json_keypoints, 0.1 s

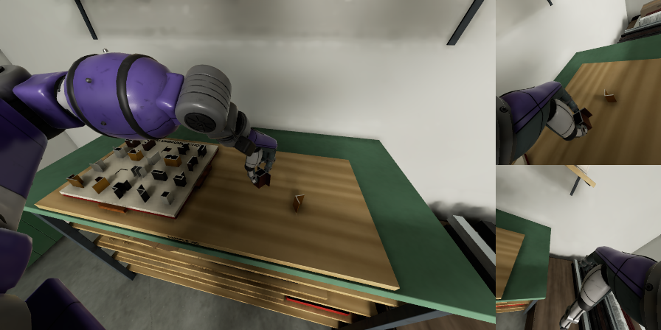R 369 -340 365, 0 0 -100, 97 -26 0, 96, tips 15 -12 123, 21 106 124, 4 106 125, -13 107 122. L 455 145 120, 0 -1 -100, -94 35 0, 11, tips 15 -30 125, 15 -67 125, 7 -44 66, -10 -42 59. Base. Head 27 40. Camera 183 39 396, 68 35 -64, 45 -89 0
{"right": {"points": [368.9, -340.2, 485.0, 313.2, -324.9, 364.9, 425.3, -354.7, 365.1], "thumb": [15.0, -12.0, 123.1], "index": [21.1, 105.6, 124.2], "middle": [4.0, 106.3, 125.3], "ring": [-12.5, 106.7, 121.6]}, "left": {"points": [455.7, 146.3, 240.1, 440.9, 150.8, 120.1, 469.8, 140.0, 120.1], "thumb": [14.9, -29.5, 124.6], "index": [15.4, -66.5, 125.3], "middle": [6.6, -44.1, 66.2], "ring": [-9.9, -41.7, 58.8]}, "base": [0.0, 0.0, 0.000], "head": [0.472, 0.699]}

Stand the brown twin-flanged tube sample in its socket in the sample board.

{"right": {"points": [368.9, -340.0, 485.3, 313.2, -324.8, 365.1, 425.3, -354.7, 365.4]}, "left": {"points": [464.6, 215.4, 240.0, 454.9, 215.5, 120.0, 474.9, 216.2, 120.1], "thumb": [15.2, -35.7, 123.3], "index": [16.1, -60.3, 124.0], "middle": [6.5, -44.1, 66.1], "ring": [-9.9, -41.7, 58.7]}, "base": [-0.1, -0.1, 0.000], "head": [0.471, 0.698]}
